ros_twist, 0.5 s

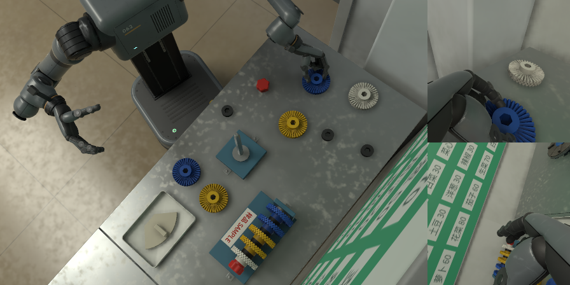R 379 -307 390, 64 77 6, 74 -59 -34, 96, tips 17 -13 122, 29 106 123, 6 107 125, -18 107 121. L 502 406 29, 64 -26 -73, -29 -95 9, 23, tips 18 -18 124, 26 -73 125, 6 -44 75, -13 -40 67. Base. Camera 978 -137 1534, -31 7 -95, 55 82 -12

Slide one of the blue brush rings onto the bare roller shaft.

right_twist: {linear: {x: 0.000, y: 0.000, z: 0.000}, angular: {x: 0.00, y: 0.00, z: 0.00}}
right_gripper: {position: 0.096}
right_thumb: {thumb_x: 0.000, thumb_y: 0.000, thumb_z: 0.000}
right_index: {index_x: 0.000, index_y: 0.000, index_z: 0.000}
right_middle: {middle_x: 0.000, middle_y: 0.000, middle_z: 0.000}
right_ring: {ring_x: 0.000, ring_y: 0.000, ring_z: 0.000}
left_twist: {linear: {x: 0.004, y: -0.013, z: 0.061}, angular: {x: 0.01, y: 0.01, z: -0.07}}
left_gripper: {position: 0.007}
left_thumb: {thumb_x: 0.002, thumb_y: -0.012, thumb_z: -0.004}
left_index: {index_x: -0.001, index_y: 0.012, index_z: -0.006}
left_middle: {middle_x: 0.000, middle_y: 0.000, middle_z: -0.005}
left_ring: {ring_x: 0.000, ring_y: 0.000, ring_z: -0.006}
cmd_vel: {linear: {x: 0.000, y: 0.000}, angular: {z: 0.000}}
